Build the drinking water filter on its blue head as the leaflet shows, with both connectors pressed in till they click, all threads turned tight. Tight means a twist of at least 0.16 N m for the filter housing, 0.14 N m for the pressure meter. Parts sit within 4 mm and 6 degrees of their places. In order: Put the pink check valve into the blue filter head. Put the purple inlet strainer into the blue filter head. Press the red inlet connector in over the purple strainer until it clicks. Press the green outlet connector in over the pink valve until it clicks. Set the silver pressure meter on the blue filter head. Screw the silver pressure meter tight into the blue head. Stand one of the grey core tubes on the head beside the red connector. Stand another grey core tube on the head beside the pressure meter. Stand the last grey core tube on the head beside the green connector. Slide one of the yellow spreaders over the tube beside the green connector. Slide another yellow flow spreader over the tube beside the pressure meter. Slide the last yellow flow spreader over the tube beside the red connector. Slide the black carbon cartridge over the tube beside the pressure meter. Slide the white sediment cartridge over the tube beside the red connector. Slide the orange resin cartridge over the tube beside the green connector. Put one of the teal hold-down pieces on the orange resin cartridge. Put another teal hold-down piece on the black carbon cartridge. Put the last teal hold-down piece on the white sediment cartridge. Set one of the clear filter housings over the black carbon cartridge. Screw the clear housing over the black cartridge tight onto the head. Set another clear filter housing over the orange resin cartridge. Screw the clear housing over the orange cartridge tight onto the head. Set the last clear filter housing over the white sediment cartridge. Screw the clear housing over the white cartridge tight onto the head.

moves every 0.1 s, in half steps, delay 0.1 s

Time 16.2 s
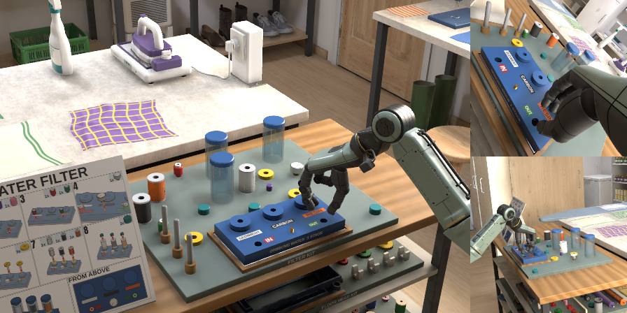C530 R547710567497600500417498556026t519534649i530579650m508579650r487548580e628699503

R444484586499548499500
R441494589500550497500
R441500589501550499500
R443504587501550499500
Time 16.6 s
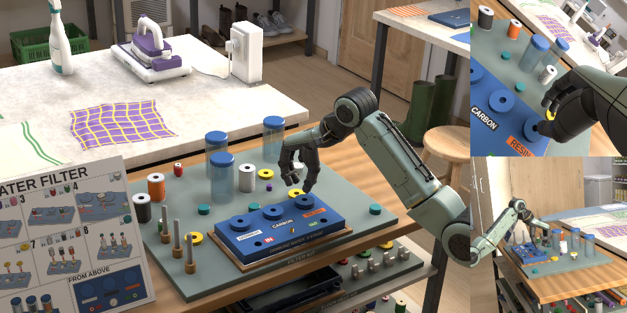C530 R535708586499600499444500583026t519534649i530579650m508579650r487548580e612694516

R446510584501548499500
R450518577503544497500
R460530562504536499500
R471534542503524500500
